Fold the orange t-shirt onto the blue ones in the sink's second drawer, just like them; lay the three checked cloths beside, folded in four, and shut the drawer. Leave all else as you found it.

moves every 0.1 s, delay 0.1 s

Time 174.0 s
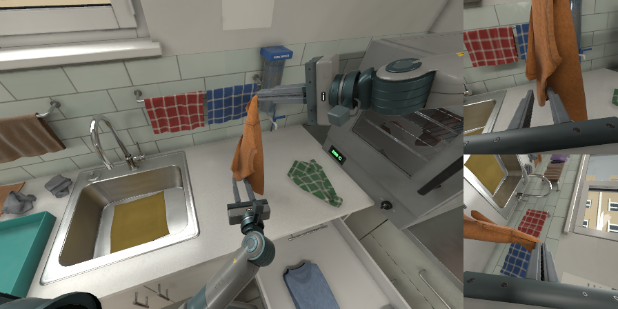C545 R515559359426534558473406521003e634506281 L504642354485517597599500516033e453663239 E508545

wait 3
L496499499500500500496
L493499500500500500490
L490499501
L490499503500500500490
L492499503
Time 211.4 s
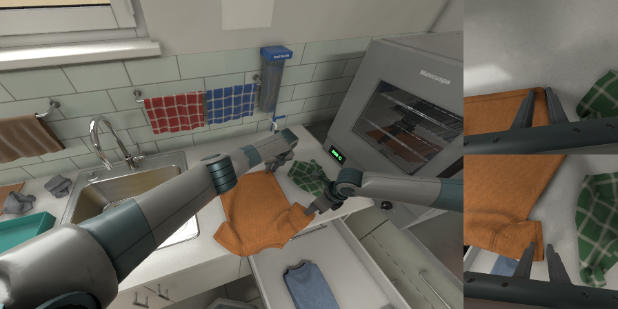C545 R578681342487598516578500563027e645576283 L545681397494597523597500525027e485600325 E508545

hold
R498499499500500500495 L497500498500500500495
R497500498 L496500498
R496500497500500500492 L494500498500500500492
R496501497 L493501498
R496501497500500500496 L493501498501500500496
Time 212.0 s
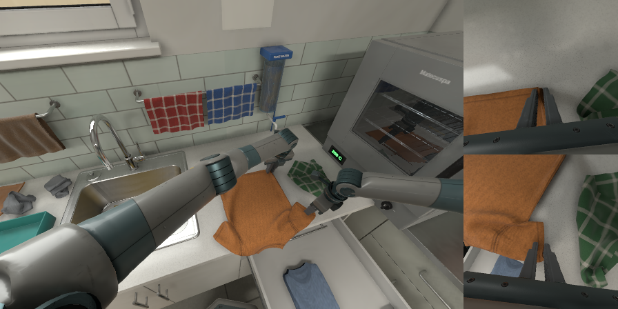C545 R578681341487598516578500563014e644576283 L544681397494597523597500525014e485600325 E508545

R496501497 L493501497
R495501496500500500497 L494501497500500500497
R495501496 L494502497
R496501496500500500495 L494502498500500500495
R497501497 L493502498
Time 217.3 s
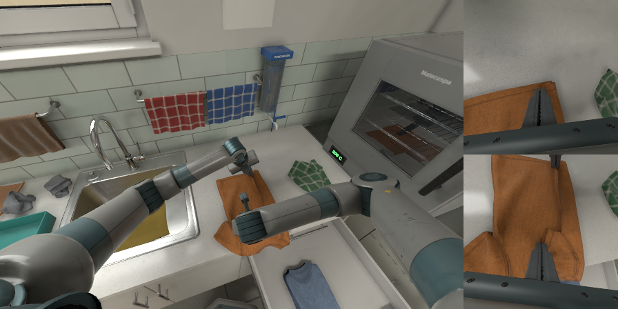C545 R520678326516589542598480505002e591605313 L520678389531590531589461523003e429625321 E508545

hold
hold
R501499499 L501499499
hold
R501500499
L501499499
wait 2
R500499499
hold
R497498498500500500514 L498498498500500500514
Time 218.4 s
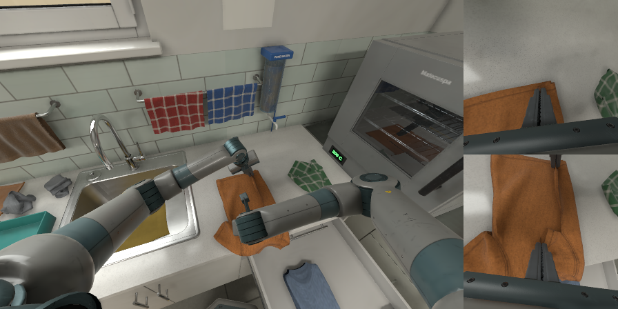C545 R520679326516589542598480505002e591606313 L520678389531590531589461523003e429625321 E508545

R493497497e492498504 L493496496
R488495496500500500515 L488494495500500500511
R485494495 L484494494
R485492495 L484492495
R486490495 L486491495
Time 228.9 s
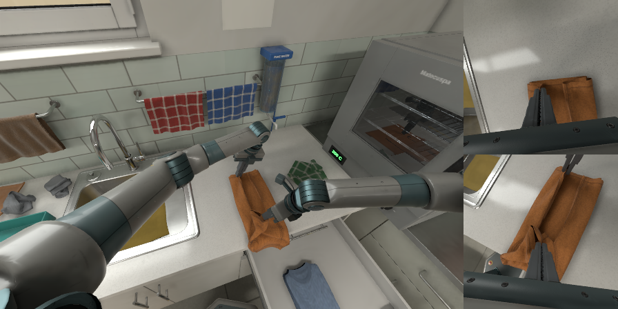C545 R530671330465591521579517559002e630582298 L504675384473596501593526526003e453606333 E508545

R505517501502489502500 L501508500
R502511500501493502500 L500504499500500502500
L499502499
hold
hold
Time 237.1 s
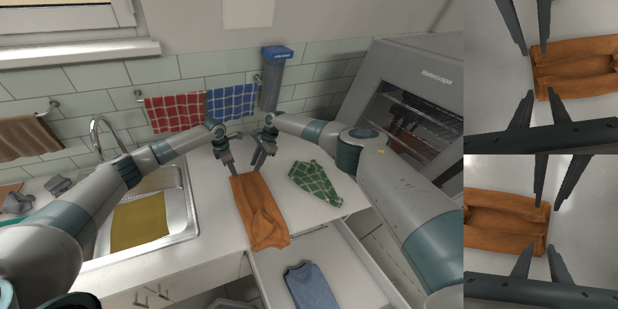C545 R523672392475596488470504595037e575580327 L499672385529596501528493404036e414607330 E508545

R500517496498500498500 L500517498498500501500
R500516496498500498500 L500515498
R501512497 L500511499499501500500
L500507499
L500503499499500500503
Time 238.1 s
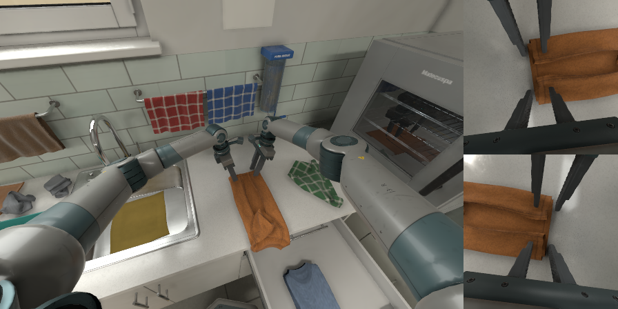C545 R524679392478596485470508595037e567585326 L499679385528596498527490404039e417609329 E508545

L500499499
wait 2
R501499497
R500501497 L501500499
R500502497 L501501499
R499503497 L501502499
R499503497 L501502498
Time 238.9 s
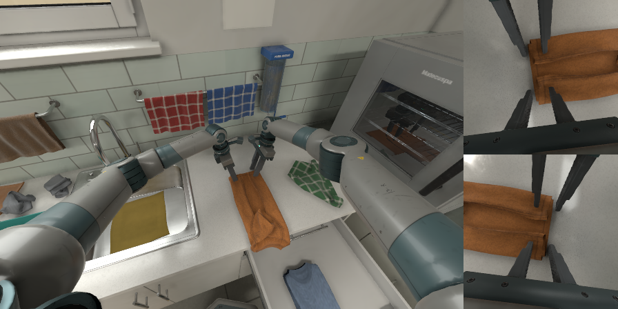C545 R523680392478596485470508595037e566586326 L499679385528596498527490404039e417610329 E508545

R499503497
R500503496 L501501498
R500503496
L501501499
hold
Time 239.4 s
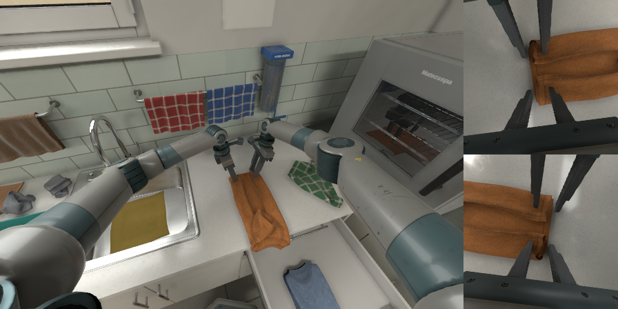C545 R523681392478596485470508595037e565587326 L500680385528596498527490404039e418610329 E508545

hold
hold
hold
R500502496500500500496 L501499498500500500494
R501502495 L501499497
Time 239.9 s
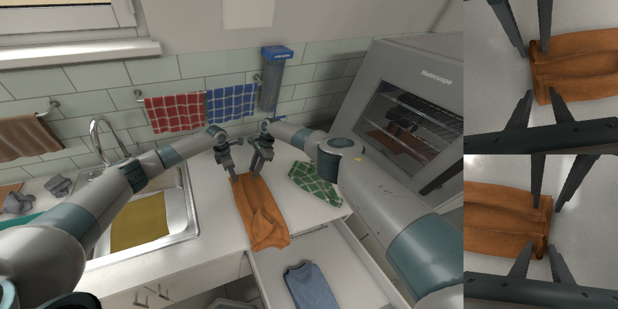C545 R523681392478596485470508595034e565587326 L500681385528596498527490404039e418610329 E508545

R501502494500500500492 L501498496500500500490
R502501493 L501499495
R502501493500500500496 L502500495500500500493
R502501492 L502501495
R502502493500500501493 L502501495500500500495
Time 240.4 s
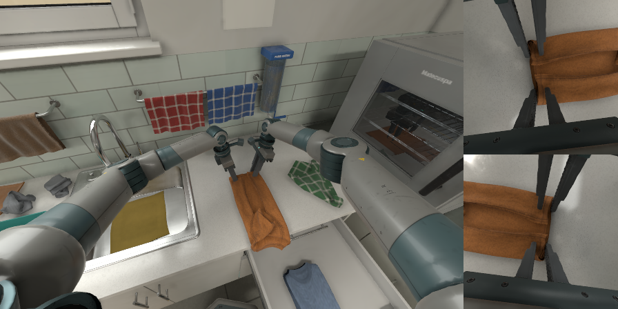C545 R523681391478596485470508595021e568586326 L500681384528596498527490404020e418611329 E508545

R502502493 L502500495
R502502493500500500496 L502501495500500501495
R502502492500500500500 L502501495
R502502493500500500496 L502501495500500500497
R502501493 L502501494
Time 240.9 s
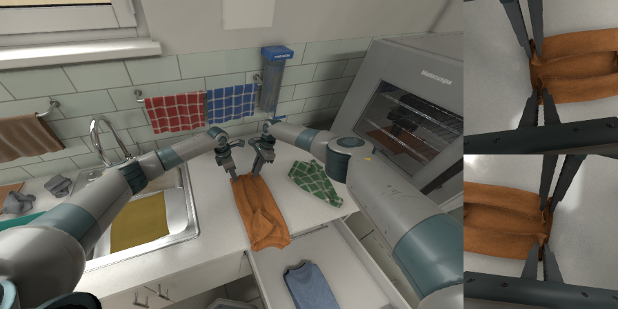C545 R524681389478596485470508595005e571586326 L501681383528596497527490404007e418611329 E508545

R502502493
R502502494 L501501495
R502502494
L501502497
hold
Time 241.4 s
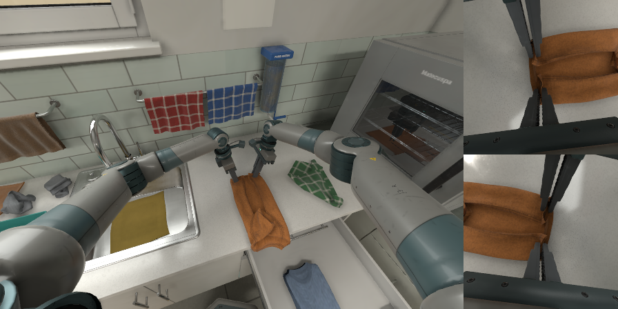C545 R524681388477596485470508595005e574586326 L501681381528596498527490404006e417612328 E508545

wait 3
R501499497 L500499498
R501496497 L500495497
R502491496 L500490497500500501500
R502486495 L501485497
R502482495 L501481496501500501495
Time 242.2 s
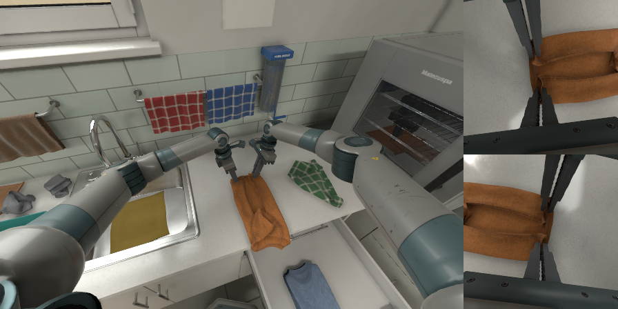C545 R524680387478596485470508595005e575585325 L501680380528596497527489404006e417611328 E508545

R501480494 L501480496
R501480495 L501480495
R501480496 L500481496500499500500
R501483496499500500500 L501483497
R500486496 L501487497
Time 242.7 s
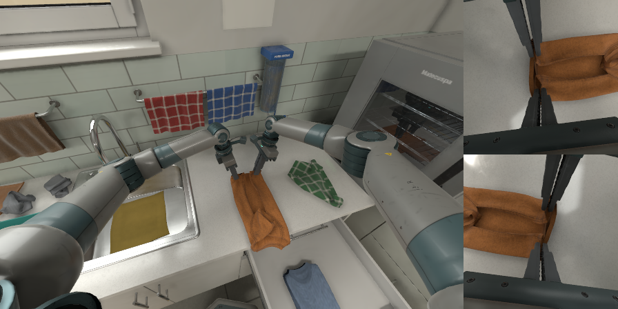C545 R525674386478596485470508595005e580580325 L502674379527596498527490404004e415609329 E508545

L501491498
hold
hold
hold
hold
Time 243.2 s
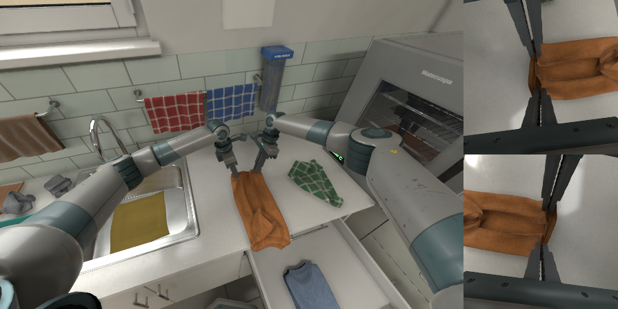C545 R525670385478596484470509595005e582579326 L502670379527596498528490405004e415608330 E508545

hold
R501494496 L501494496
R502489494 L502489494
R503481491501500499500e510486500 L502482490
R504475488e515482499 L503477487
R504472484501500500500e521480497 L504474483
R505472481502500501500e526481495 L505474481501500500500
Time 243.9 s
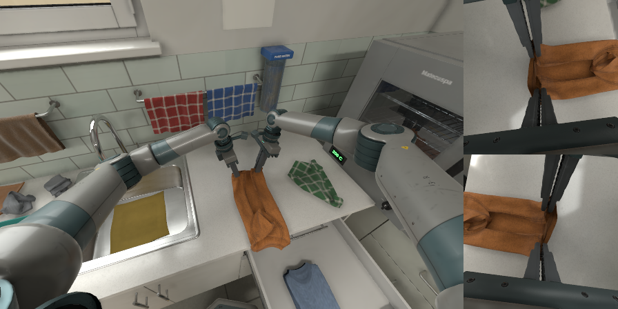C545 R525665383478596485470508595005e585575325 L503665376527596498528490405004e414607330 E508545

R505474479502500502500 L505474479503500500500
R506475478502500502500 L506475478503500500500
R506477476502500502500 L506477476504500500500
R507478475503500502500 L507479475503500500500
R507480473503500502500 L507480474503500500500
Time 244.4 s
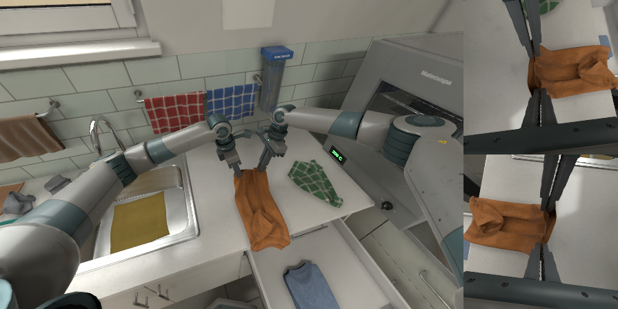C545 R528655375476596488470504595005e598568322 L505655368527596502528494404004e411605330 E508545

R507482472503501502500 L507481473503500500500
R507483471503501502500e527489487 L507483472504499501500
R507486470e526489486 L507486471504499501500
R508487470502500502500e525490486 L507488470
R508489469502500502500e525492485 L508489470503500500500
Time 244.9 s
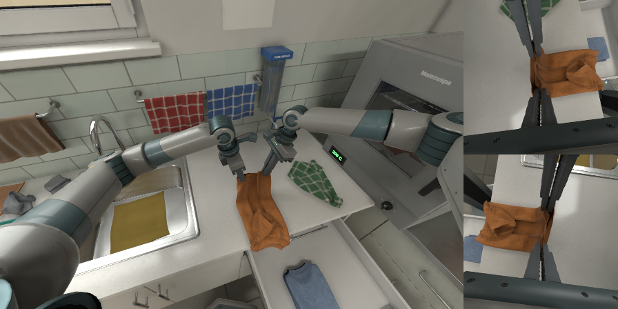C545 R530649365474596493471499596005e610562317 L508649358527596507529499404004e410604330 E508545

R508490469502500502500 L508490470503500500500
R508493468503500502500 L508492469504500500500
R508494468 L508494468
R508496468503500502500 L508496468504500500500
R508498468 L508498468
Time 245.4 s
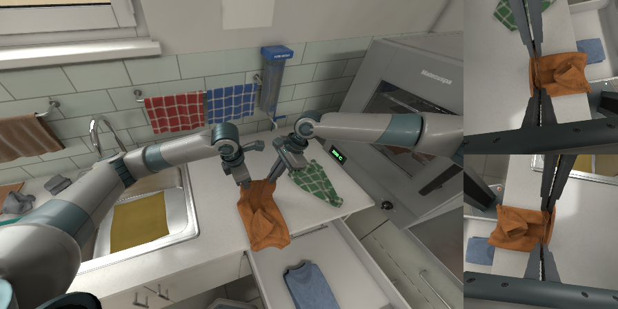C545 R534645353472596496471495596005e621559310 L511645346527596511529503404004e412605331 E508545

R508500468503501502500 L508500468504499501500
R508502468e520499483 L508502468
R508503468503501502500 L508504468504499501500
R508505469 L508506469504500500500
R507506469503500502500 L507506470504500500500
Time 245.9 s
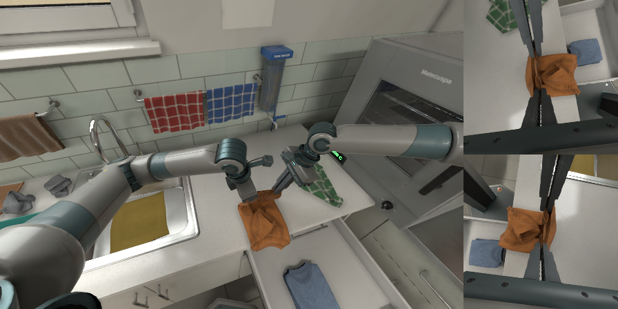C545 R537646341469595501472490596005e630558303 L514646334526595516530508405004e417609330 E508545

R505507473 L506506474503500500500
R504505478 L504505479
R502503486
L501502493501500500500
R499500497500500500500
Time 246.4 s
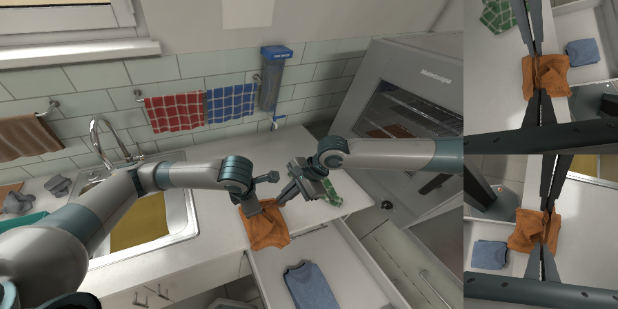C545 R540648333468595503472488595005e635560298 L517648326526595519530511405004e422613329 E508545

hold
hold
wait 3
R499500500 L498499499
hold
hold
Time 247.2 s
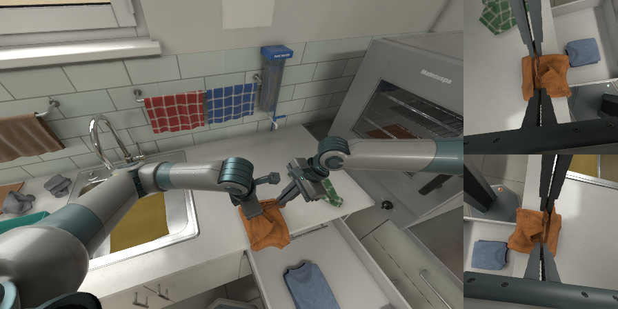C545 R540648332468595503473488595005e636560297 L517648325526595520530512405004e422613329 E508545

R498499499501500500500
hold
hold
hold
R500502495 L500501496501500500500
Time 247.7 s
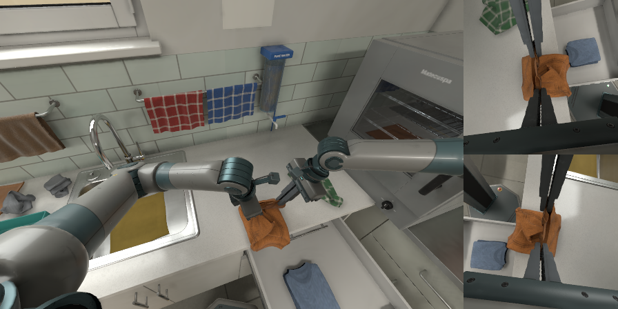C545 R540648333467595503472487595005e636560297 L517648325526595520530512405004e422613329 E508545

R501504491 L501504492502499500500
R503508486501501501500 L503508486
R504510481502501502500 L504511482503499500500
R504512478503501502500 L505513479503499500500
R504514478 L505514478504499500500
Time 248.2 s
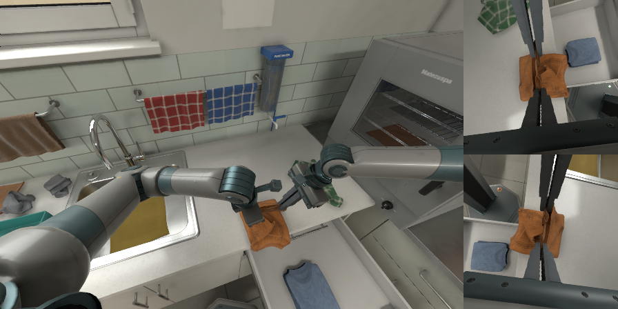C545 R541651328466594505473486595005e638562295 L518651322525594522531514406004e424616327 E508545

R504516479503500501500 L505515479
R503517480503500502500 L504517481504500500500
R503518482 L503519482503500500500
R503519482503501502500 L503520483504500500500
R503521484 L503521484504499500500e504512489
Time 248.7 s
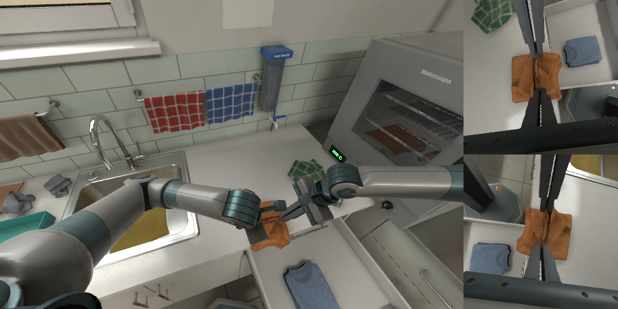C545 R543658321464593508474482595005e642568289 L520658314525593527532518407004e428622324 E508545

R502522485503501501500 L502522485504499500500
R502523487503500501500 L502523487
R501524489503500502500 L501524489503500500500
R501524491503500502500 L500524492504500500500
R500524493503501502500 L500524493504500500500
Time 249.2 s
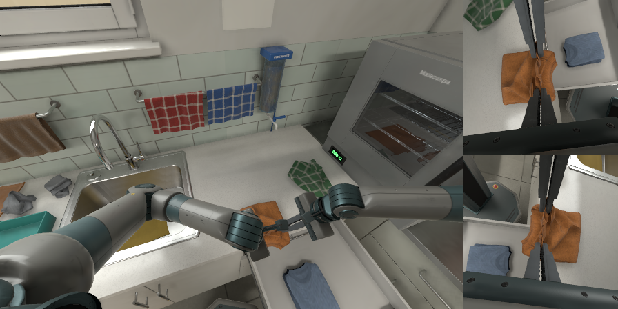C545 R544668316462592512475477594005e644575284 L521668310524592531532522408004e429627319 E508545

R500521495503501501500 L500521494
R499517496 L499517496503499500500
R499510497502500500500 L499511497
hold
hold
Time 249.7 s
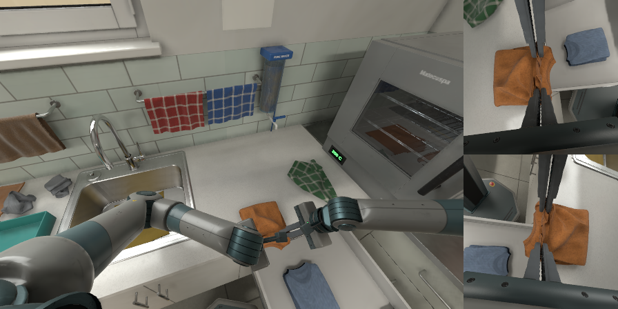C545 R544675315461591515476475594005e645582281 L521675308524591535533526409004e428632315 E508545

hold
hold
hold
hold
hold
hold
hold
hold
hold
hold
hold
hold
hold
R499500499
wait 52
R500500495 L500500494500501500500
R502500490500500501516 L501501490500501501517
R503500485e505498492 L503500485
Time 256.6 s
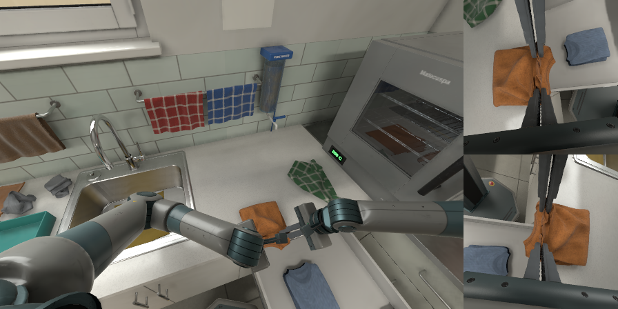C545 R544675314461591515476474594006e645582280 L522675307524591535533526409004e429632315 E508545

R503499483501500501504 L504499484501500501516
R504498483502501500500 L504497483502500501500
R504497484503501500500 L503497484503499501500
R503495485504501501500 L502495484504499501500
R504493486503500501503 L501494485503499501503
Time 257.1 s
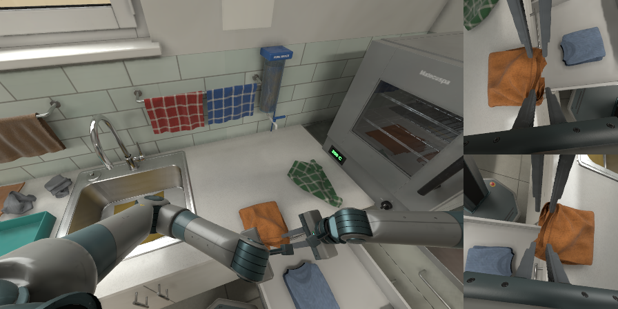C545 R546675309460590517477472593023e648583275 L523675302523590536532528410023e434634313 E508545

R504491486 L501491486
R505490487501500500500 L500490486501500500500
R505489489 L498489487
R506487492 L497488489500500500503e509499501
R506486494 L496486491
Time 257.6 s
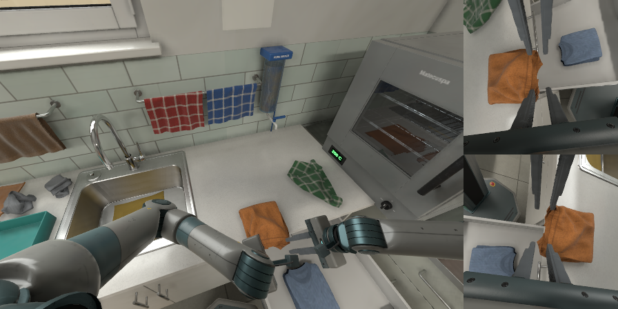C545 R548672304460589520477469592026e651582269 L524672297522589539533531411026e439637311 E508545

R506485495500500500504 L495485492
R507485496 L495484492e510488513
R506485496 L495485493e512479521
R504489497 L496488495e511479521
hold
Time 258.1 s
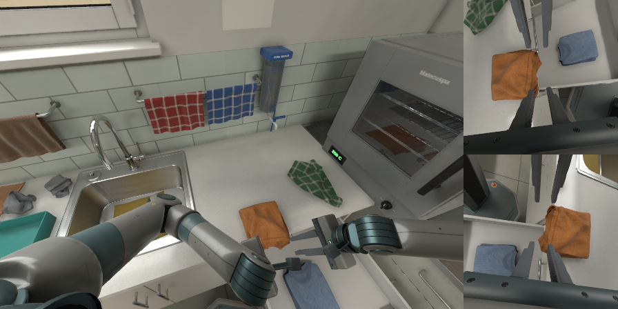C545 R551666302459589520478469592030e654578265 L522666294522590539533531411029e443634314 E508545

L498497498500500500500
L498499499
hold
hold
hold
hold
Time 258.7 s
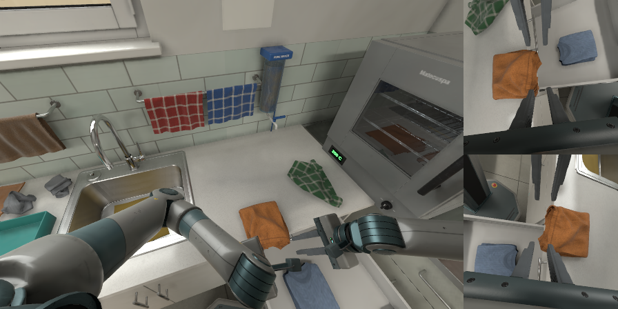C545 R552665302459589520478469592030e655576264 L522665293522590539533531411029e444631317 E508545

B498497502
B491488508
B481476516
B472465523
B467458528
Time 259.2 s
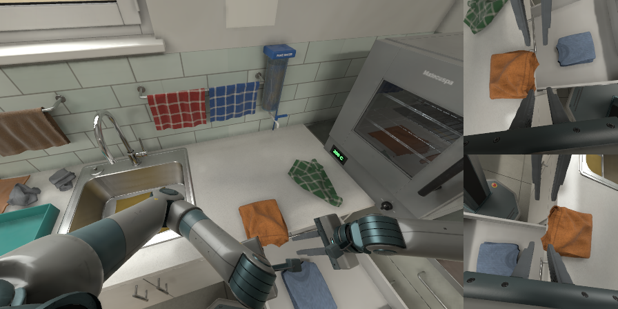C545 R553665301460590519477470593030e657576262 L523665292522590538533530410029e446630315 E508545

B465454530
B466456529
B470462525
B477471520
B487483512
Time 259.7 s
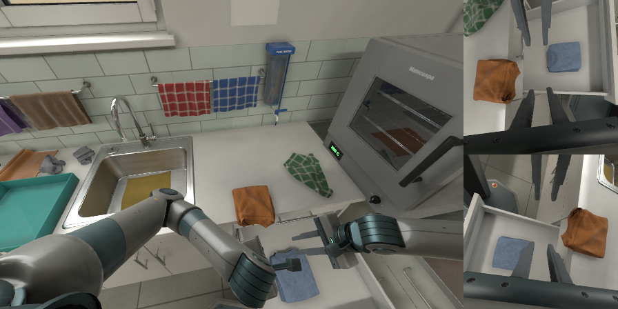C544 R551665303459589520478469592030e654577266 L521665294522589539532531411029e443631318 E508545

B495492505
B495490502
B490478505
B484464508
B478454510
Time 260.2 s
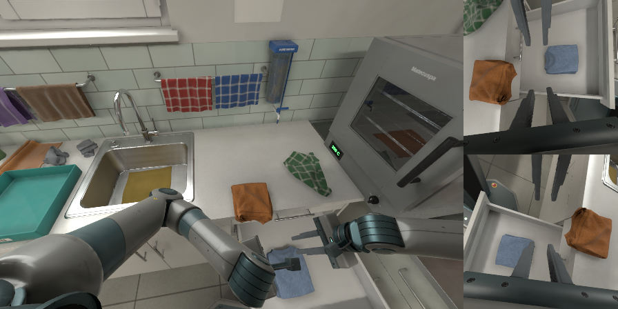C545 R553665301460590519477470593030e656576263 L523665292523590538533530410029e446630316 E508545

B475447512
B474445513
B476447513
B479454511
B483463509
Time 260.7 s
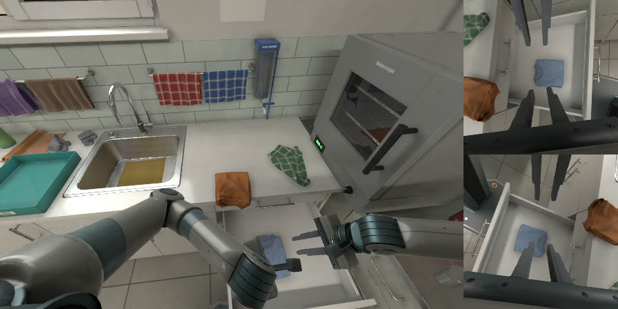C544 R551665303459589520478469592030e651576266 L521665294522589539532531411029e441631320 E508545

B488475506
B494488503
hold
hold
hold
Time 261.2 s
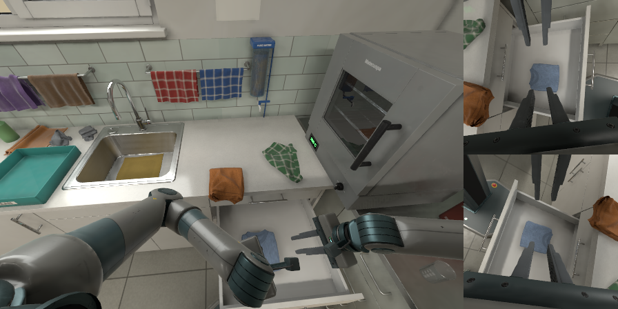C545 R551665303459589520478469592030e654577266 L521665294522590539533531411029e443630318 E508545

hold
hold
hold
hold
hold
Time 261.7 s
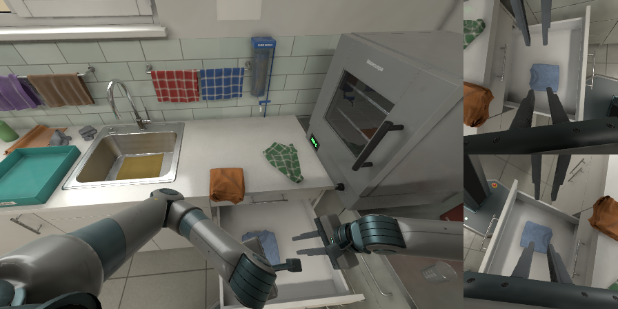C545 R552665302459589520478469592030e655576264 L522665293522590539532531411029e444631317 E508545

R498499500 L498499500
L499499499 E493500
E482500
E477500
hold
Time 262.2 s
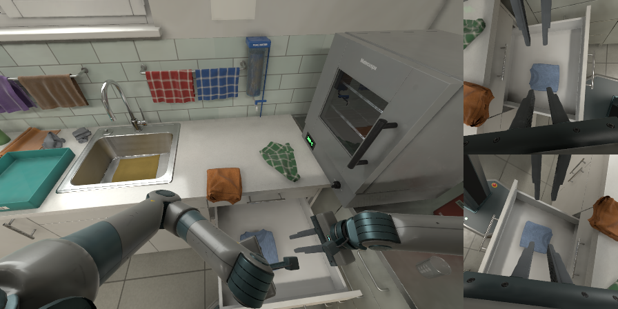C545 R549665304459589518474469592030e653576270 L520665294520590540536531412029e441631315 E506545

hold
hold
hold
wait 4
L500500501
L501501504501499498500e495503497
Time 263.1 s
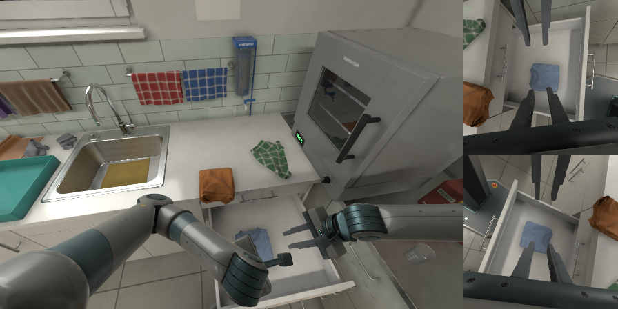C545 R545665306458589516470469590030e651576277 L516665295519590541540531414029e437631312 E503545

L503503509502498496500e490507493
L505506514503496494500e484511488
L505508521505495492500e479514484
L504509528507494492500e475517480
L501511536510494491500e470519475
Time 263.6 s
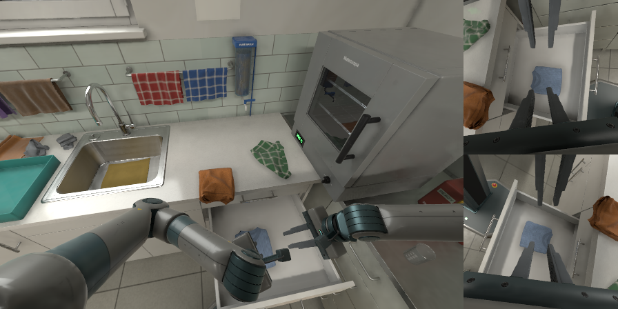C545 R545665306458589516470469590030e651576277 L518667299522587543544531416029e433634309 E503545

L496512543513494492500e466521471
L489512548516493493500e461522466
L480512552520494495500e459521462
L470512554523494498500e456520458
L460512554525496502500e454518455
